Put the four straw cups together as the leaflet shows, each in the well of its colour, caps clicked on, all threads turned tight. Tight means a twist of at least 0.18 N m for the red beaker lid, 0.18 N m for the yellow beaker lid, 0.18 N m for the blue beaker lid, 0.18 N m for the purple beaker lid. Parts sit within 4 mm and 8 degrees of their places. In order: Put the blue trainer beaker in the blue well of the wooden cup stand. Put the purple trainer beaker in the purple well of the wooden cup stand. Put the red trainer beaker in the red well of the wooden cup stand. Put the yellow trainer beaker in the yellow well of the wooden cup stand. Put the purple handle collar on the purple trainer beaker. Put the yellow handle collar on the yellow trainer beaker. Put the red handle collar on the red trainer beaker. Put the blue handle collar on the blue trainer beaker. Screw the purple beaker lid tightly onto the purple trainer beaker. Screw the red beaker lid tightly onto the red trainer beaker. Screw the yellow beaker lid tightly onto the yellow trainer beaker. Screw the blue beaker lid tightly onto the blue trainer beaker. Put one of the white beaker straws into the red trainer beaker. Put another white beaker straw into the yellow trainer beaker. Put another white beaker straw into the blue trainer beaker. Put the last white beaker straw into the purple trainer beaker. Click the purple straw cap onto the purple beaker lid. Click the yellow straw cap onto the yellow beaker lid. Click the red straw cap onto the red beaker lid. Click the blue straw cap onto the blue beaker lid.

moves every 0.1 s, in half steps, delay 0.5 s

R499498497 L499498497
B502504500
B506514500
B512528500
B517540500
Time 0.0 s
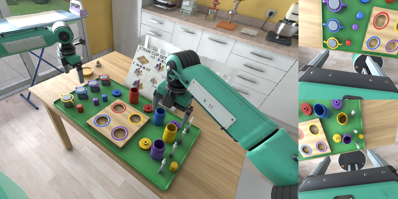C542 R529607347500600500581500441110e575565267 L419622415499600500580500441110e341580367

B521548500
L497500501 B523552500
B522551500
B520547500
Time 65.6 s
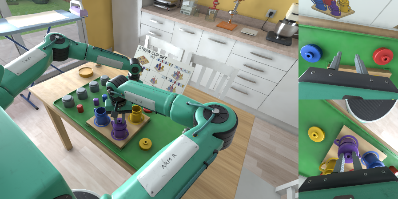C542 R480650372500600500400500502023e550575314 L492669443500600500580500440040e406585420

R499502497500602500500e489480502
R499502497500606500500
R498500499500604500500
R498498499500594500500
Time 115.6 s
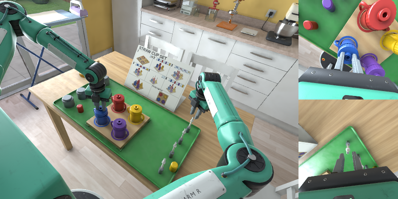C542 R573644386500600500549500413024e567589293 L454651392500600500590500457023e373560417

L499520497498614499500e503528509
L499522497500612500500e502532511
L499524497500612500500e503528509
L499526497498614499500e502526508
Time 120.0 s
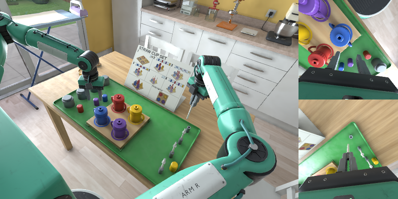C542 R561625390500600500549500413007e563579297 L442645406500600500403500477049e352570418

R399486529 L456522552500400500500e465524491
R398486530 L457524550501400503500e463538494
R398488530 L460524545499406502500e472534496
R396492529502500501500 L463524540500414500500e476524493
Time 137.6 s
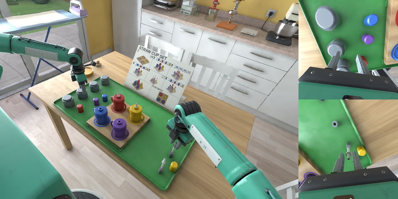C542 R545653347500600500559500419010e576591260 L418658434500600500555500417049e330582412

R498448499e497474501
R497420501
R491404503
R468408515
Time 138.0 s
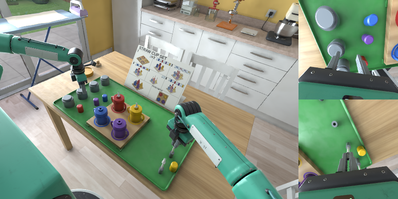C542 R545653347500600500559500419007e576591260 L418658434500600500555500417049e330582412

R444420525
R427440533e482458563
R417452538
R410462541
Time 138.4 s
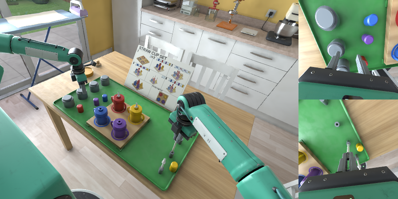C542 R544634348500600500559500419007e575584260 L418658434500600500555500417049e329582412

R407470541
R409476543e464470579
R406480543
R405484542
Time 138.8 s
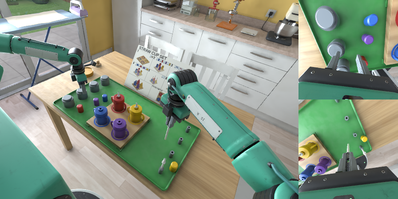C542 R527621356500600500559499419007e571575272 L418658434500600500555500417049e330582412

R406486543
R408490544
R406492543e443484575
R405496542e437484573
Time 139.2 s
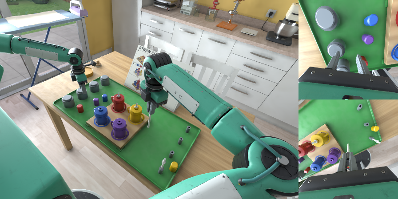C542 R509617365500600499559499419007e563568290 L418658434500600500555500417049e330582412

R406498543e435492572
R407502541e432498570
R410508541e429500566
R414514539e431504560
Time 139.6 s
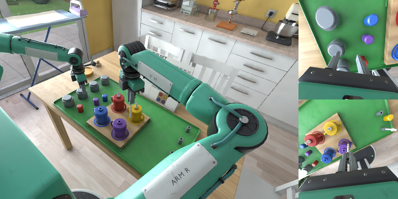C542 R485615376500600499559499419007e551565307 L418658434500600500555500417049e330582412

R422520534
R444524523
R467526514
R487516506
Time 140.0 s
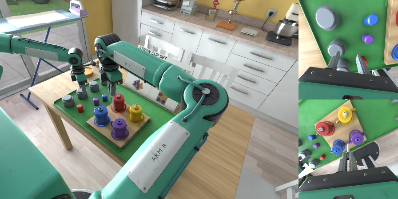C542 R467616385500600499559499419007e536563323 L418658434500600500555500417049e330582412

hold
hold
hold
hold
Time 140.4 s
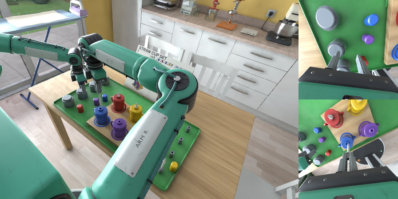C542 R454621391500600499559499419007e525565331 L417658434500600500555500417049e330582412

hold
hold
R501498496
hold
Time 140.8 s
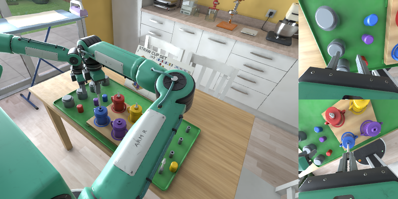C542 R453622391500600500559500419007e525565332 L418658434500600500555500417049e330582412

hold
R503502495
R506506494
R505514496
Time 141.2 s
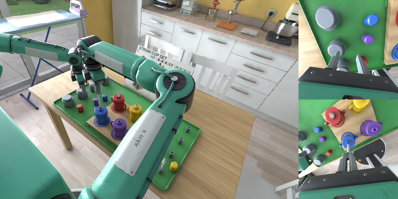C542 R453622391500600500559500419007e525565332 L418658434500600500555500417049e330582412

R499518497
R499514497
hold
hold
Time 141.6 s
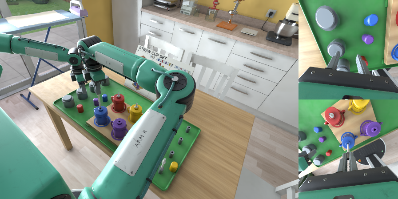C542 R454623391500600500559500419007e526566331 L418658434500600500555500417049e330582412

hold
R498498499
R496486499
R497484498
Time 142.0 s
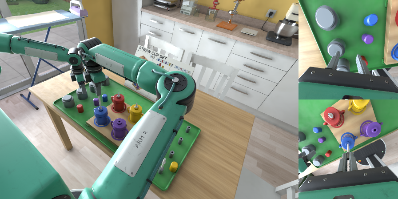C542 R454624390500600500559500419007e526566332 L417658434500600500555500417049e330582412

hold
hold
hold
R501502498
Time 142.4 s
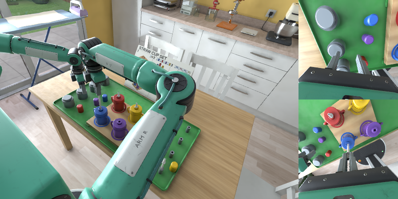C542 R454623391500600499559500419007e525566332 L418659434500600500555500417049e330582412

R503508499
R502516497
R501518496
R499512497
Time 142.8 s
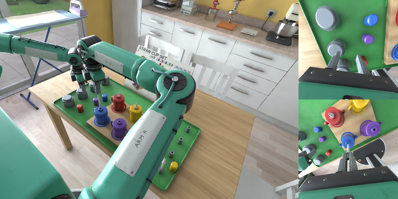C542 R454622391500600500559500419007e525566332 L418658434500600500555500417049e330582412

hold
hold
hold
R502534497
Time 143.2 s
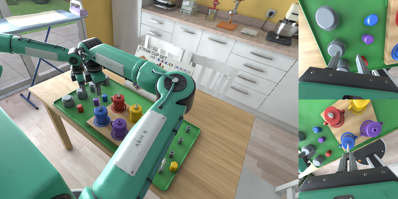C542 R454625391500600500559500419007e526567332 L418658434500600500555500417049e330582412

R502570497
R501588498
R499588497e499540512
R501564496
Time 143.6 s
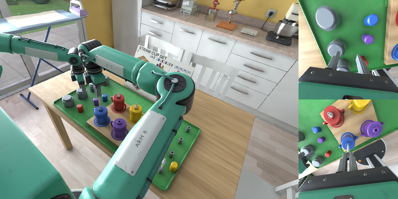C542 R454626391500600500559500419007e526568332 L418658434500600500555500417049e330582412

R501532496
hold
R499502497500500500517
R501502498
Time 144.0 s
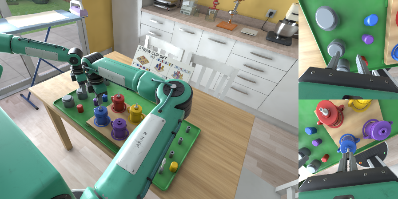C542 R454644391500600499559500419007e527576334 L418658434500600500555500417049e330582412

hold
hold
R501492496
R499472497
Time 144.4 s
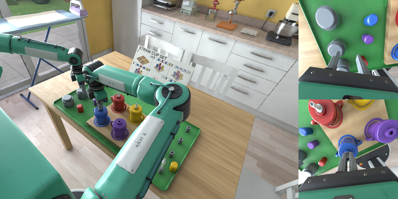C542 R454648391500600500559500419024e527578335 L418658434500600500555500417049e330582412

R501450496
R509426489
R521414480
R542424463500498500500
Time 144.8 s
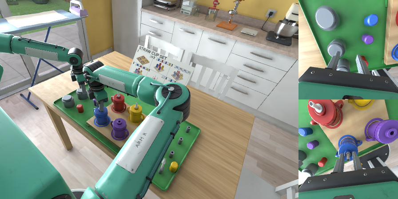C542 R454648391500600500559500419024e527578335 L418658434500600500555500417049e330582412

R563446446
R576464437
R578476434e569488433
R579486432e567492429
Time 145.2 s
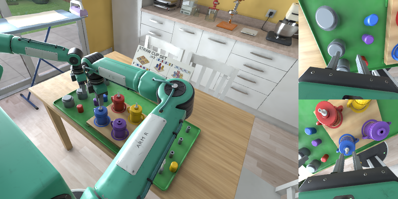C542 R457631388500600500559500420024e529571331 L418658434500600500555500417049e330582412

R579494432e566502426
R579500432e563510424
R579502432e559514419
R579506432e557518415
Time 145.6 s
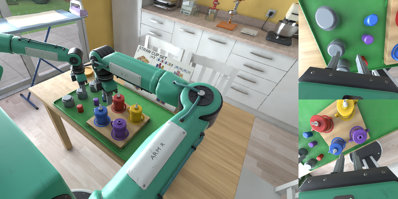C542 R471624377500600500560500420024e543566318 L418658434500600500555500417049e330582412

R578508434500498500500e551520414
R578512434e546522410
R578516434e542528408
R578520434e536528406
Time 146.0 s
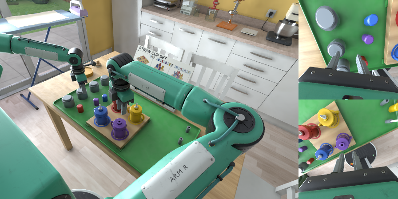C542 R489624362500600500560500420024e558567300 L418658434500600500555500417049e330582412

R575524435498500499500e531532407
R575530435e525536406
R573534438e517532406
R563542446
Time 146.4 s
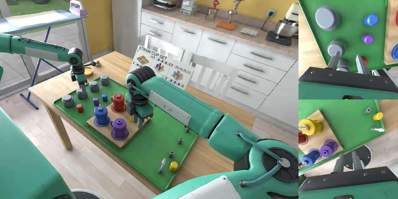C542 R508627346500600501561501420024e569572279 L418658434500600500555500417049e329582412

R553546453
R536546468500498500500
R518540483
R507522493
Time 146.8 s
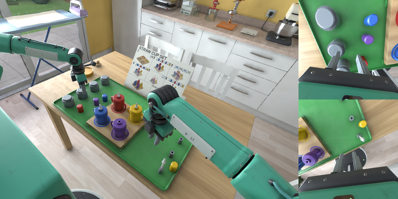C542 R523634334500600500561500421024e575579257 L418658434500600500555500417049e329582412

hold
hold
hold
hold
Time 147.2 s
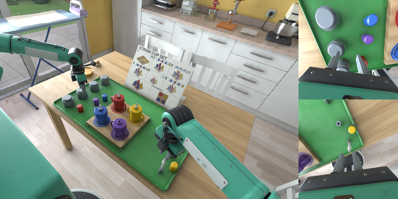C542 R532644327500600500562501421024e576586246 L418658434500600500555500417049e330582412

R498498499
hold
hold
hold
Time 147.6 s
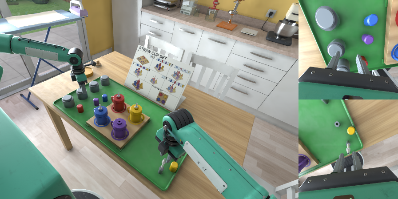C542 R532644327500600500561500421024e576587245 L418658434500600500555500417049e330582412

R498524499
R498548499
R501542498
R501522498
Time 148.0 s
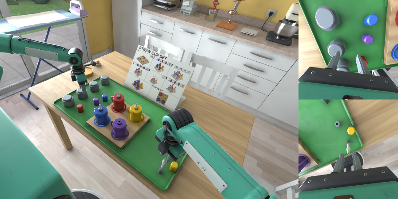C542 R532644327500600500561500421024e576587246 L418658434500600500555500417049e330582412

R498508499
hold
hold
R499498497500500500476
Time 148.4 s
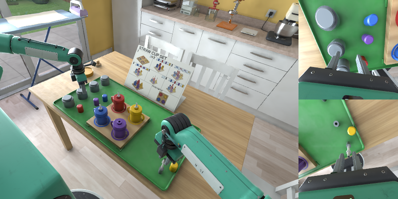C542 R532652328500600500561500421024e576590246 L418658434500600500555500417049e330582412

hold
hold
hold
R498494499 L506500494
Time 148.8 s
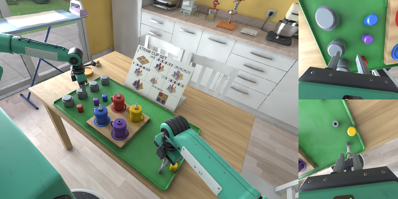C542 R532653328500600500561500421024e576590246 L418658434500600500555500417049e330582412

R498472499e498484503 L543506483
R498446499e496474502 L579516471
R499420502e495468504 L585528470
R494400506e494460508 L570534475
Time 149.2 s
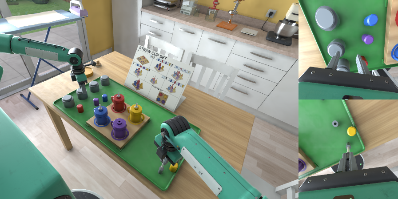C542 R532653327500600500561500421007e576590246 L418658434500600500555500417049e330582412

R474398521e493456536 L539522485
R452412535e491454564
R437430551e485450587 L497500498
R427446562e479452599
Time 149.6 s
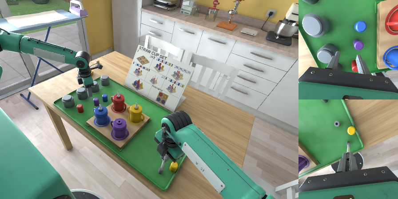C542 R532642328500600500561500421007e576585246 L431662429499600500555500417049e343580418

R425460565e474460603
R421468568e468466606
R418478568e463472603
R417486570e455474603
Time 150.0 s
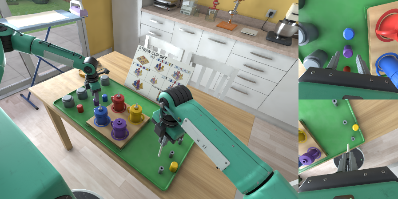C542 R521621337500600500561500421007e573574258 L436665428500600500555500417049e349580420

R417492570e449480601
R420500569e447490597
R426512564e447494587
R434520555e452502576
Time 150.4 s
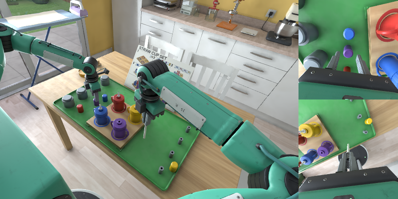C542 R505616350500600499561500421007e566566281 L436666428500600500555500417049e349580420

R453528538
R473532523
R490520508
hold
